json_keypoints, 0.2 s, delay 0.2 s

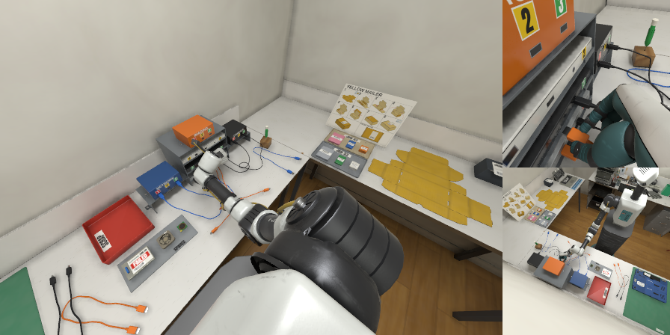R 595 -407 120, 58 4 -81, 7 -100 0, 5, tips 18 33 125, 16 60 125, 7 45 63, -10 43 56, -22 41 51. Base. Head -50 48. Camera 43 -64 748, 43 -51 -75, -77 -64 0
{"arm": {"points": [525.4, -412.2, 217.2, 594.2, -394.7, 119.7, 596.1, -419.3, 119.7], "thumb": [17.6, 32.9, 125.1], "index": [15.6, 60.0, 125.3], "middle": [7.0, 45.2, 62.8], "ring": [-10.0, 42.7, 55.9], "little": [-21.9, 41.5, 51.2]}, "base": [0.0, 0.0, 0.000], "head": [-0.871, 0.838]}

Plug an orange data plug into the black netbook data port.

{"arm": {"points": [531.7, -402.8, 217.8, 599.4, -394.2, 118.6, 601.5, -414.0, 120.3], "thumb": [17.9, 44.8, 121.9], "index": [17.4, 48.8, 121.5], "middle": [6.9, 45.3, 62.8], "ring": [-10.3, 42.4, 56.2], "little": [-21.6, 41.5, 51.3]}, "head": [-0.868, 0.839]}
